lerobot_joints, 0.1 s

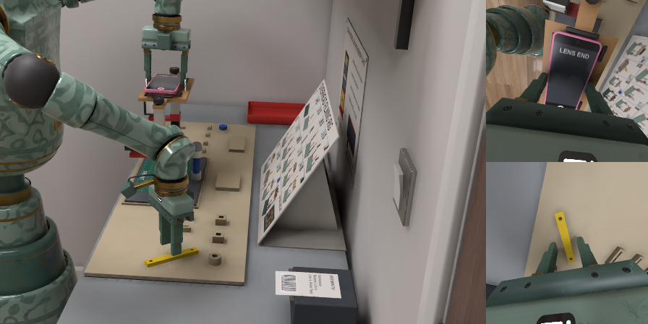R joints 92 53 -119 86 108 -68 18, 483 -362 45, 0 0 -100, -57 82 0, 38. L joints 104 19 -90 103 133 -107 28, 415 20 281, -2 -5 -100, 100 -1 -2, 73. Torso joints 357. Base. Camera 656 -1549 741, -3 92 -39, 100 5 4
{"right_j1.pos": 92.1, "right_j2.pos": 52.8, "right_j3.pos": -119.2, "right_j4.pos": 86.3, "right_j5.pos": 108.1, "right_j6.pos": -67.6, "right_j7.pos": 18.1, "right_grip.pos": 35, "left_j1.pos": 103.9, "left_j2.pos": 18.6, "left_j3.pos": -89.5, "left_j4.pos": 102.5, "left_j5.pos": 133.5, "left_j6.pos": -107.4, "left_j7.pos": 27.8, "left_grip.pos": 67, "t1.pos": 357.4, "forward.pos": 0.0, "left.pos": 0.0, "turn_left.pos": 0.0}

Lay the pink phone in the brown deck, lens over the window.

{"right_j1.pos": 92.0, "right_j2.pos": 52.7, "right_j3.pos": -119.2, "right_j4.pos": 86.2, "right_j5.pos": 108.1, "right_j6.pos": -67.6, "right_j7.pos": 18.1, "right_grip.pos": 35, "left_j1.pos": 104.2, "left_j2.pos": 18.6, "left_j3.pos": -90.1, "left_j4.pos": 102.6, "left_j5.pos": 133.7, "left_j6.pos": -107.9, "left_j7.pos": 27.9, "left_grip.pos": 58, "t1.pos": 357.4, "forward.pos": 0.0, "left.pos": 0.1, "turn_left.pos": 0.0}
